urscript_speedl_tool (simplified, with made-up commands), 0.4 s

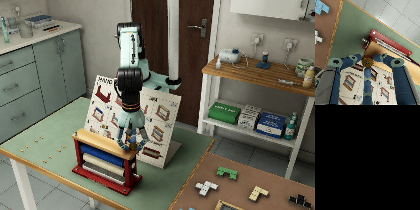R -77 636 829, 1 100 0, -86 1 51, 34, tips 0 -25 146, 21 12 146, -22 13 146. Base. Camera 816, 1 50 87, 100 -1 0

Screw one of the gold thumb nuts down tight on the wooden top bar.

speedl(in_tool([0.000, 0.000, 0.000, -0.01, 0.00, -2.08]), a=5)
rq_move(194)
set_thumb([0.000, 0.000, 0.000])
set_index([0.000, 0.000, 0.000])
set_middle([0.000, 0.000, 0.000])
set_base([0.000, 0.000, 0.000])
